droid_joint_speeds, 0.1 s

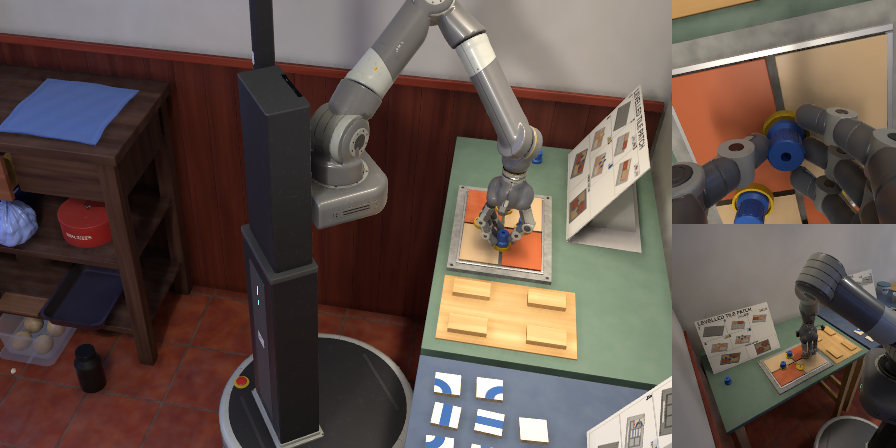R joints -28 51 -62 126 52 56 136, 449 -173 64, 1 0 -100, -65 76 0, 24, tips 0 -23 176, 30 18 177, 0 24 179, -30 17 177. Torso joints 824. Base. Camera -595 -1476 1390, 31 71 -63, 92 -40 1

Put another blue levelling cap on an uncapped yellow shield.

[-0.03, 0.03, -0.01, -0.01, 0.00, 0.01, 0.08, 0.94, 0.000, 0.012, -0.001, 0.000, -0.011, 0.001, 0.000, 0.000, 0.000, 0.000, 0.000, 0.000, 0.000, 0.000, 0.000, 0.00]
